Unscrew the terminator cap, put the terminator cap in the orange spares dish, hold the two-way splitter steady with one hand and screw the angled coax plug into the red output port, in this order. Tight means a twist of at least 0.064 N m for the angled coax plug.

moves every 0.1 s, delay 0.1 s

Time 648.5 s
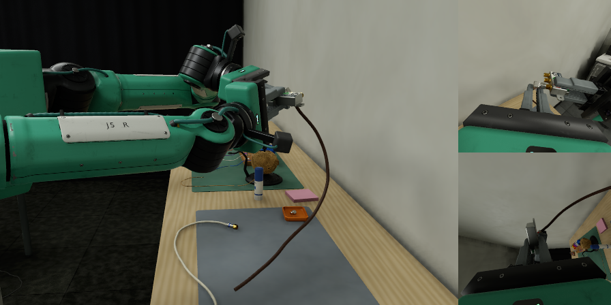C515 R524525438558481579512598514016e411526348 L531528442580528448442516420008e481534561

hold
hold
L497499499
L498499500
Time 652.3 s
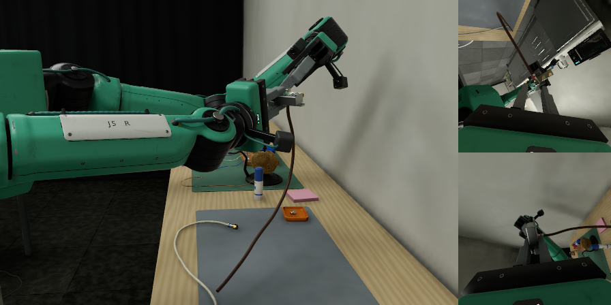C515 R524525439557482580511598514016e411525349 L531521448448535422552441438028e494550537

L498501497495501508500
hold
L498499499499500500500
hold
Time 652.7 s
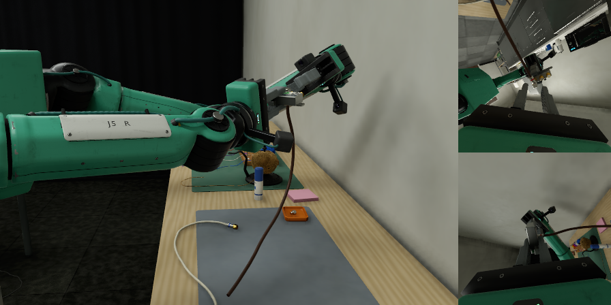C515 R524525439557482580512598514016e411525349 L531522447442517421561444444028e493555535

hold
hold
L498499500501500500500
L498499500502500503500
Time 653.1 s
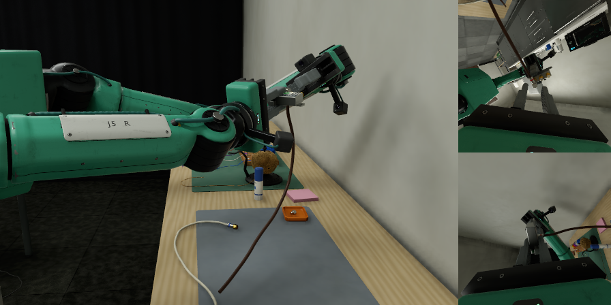C515 R524525439557482580511598514016e411525349 L531522447442517420560443444028e493556535

L498499500505499507497
L497499499510497514500
L497499498515495520500
L497499497517495524500
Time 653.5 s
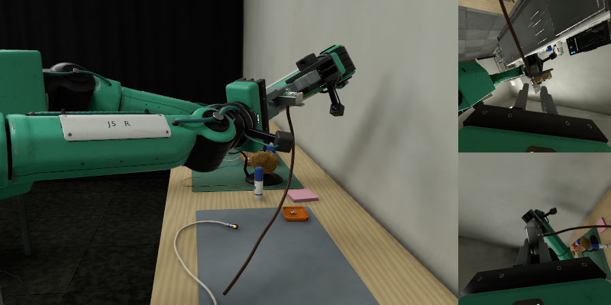C515 R524525439557482580511598514016e411525349 L531523446442517421570461440025e493554537

L496499497517495524496
L495500496514495520500e499493506
L494500494511496515500e500495503
L493500492506498508500e501499499
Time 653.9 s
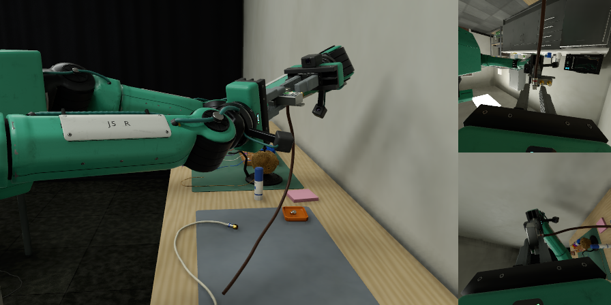C515 R524525439557482580511598514016e411525349 L530523445442517420581500441021e493551539

L491501490
L492500491
L494500493
L496500496
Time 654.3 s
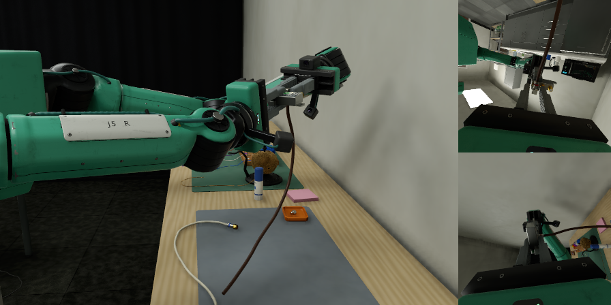C515 R524525439557482580511598514016e411525349 L527524441442517420581506442021e493551539

L496500498
hold
hold
hold
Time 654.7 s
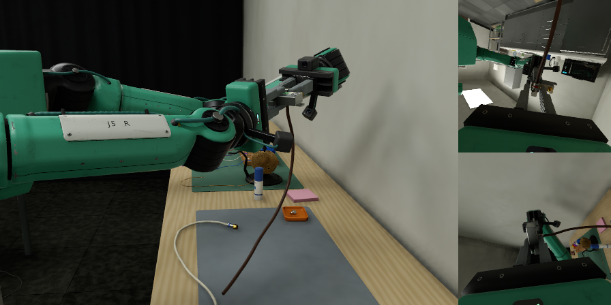C515 R524525439557482580511598514016e411525349 L527524440442517420582505442021e493552539

L497499499
L497499498
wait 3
L498499500
L499498502500500500479
hold
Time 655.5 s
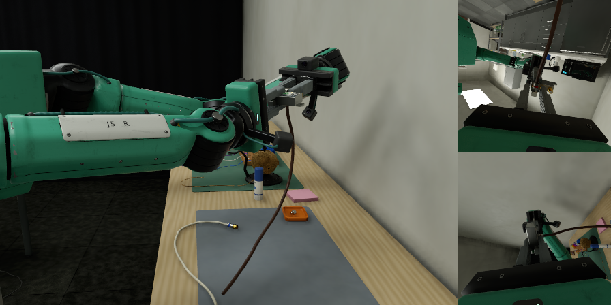C515 R524525439557482580511598514016e411525349 L527524440442517420582505442017e493552539

hold
hold
L499499500498501497500
L498499500488504482500
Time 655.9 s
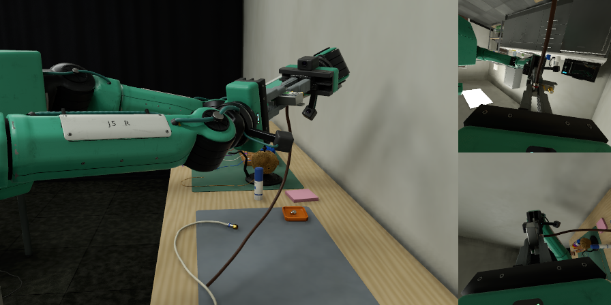C515 R525525439558482580511598514016e411525349 L527524440442517420582505442011e493552539

L498499500476507466500
L499499500471508459500
L499499500471508459500
L499498500471508458500e501514486
